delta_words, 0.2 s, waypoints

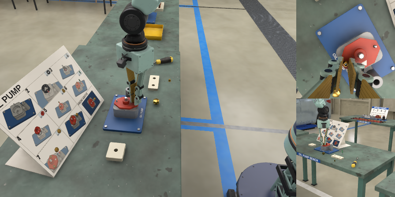R -41 601 740, 0 100 0, -71 0 71, 13. Camera 691, 1 63 78, 100 -2 0

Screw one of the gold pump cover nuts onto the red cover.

R right 0 ccw 20
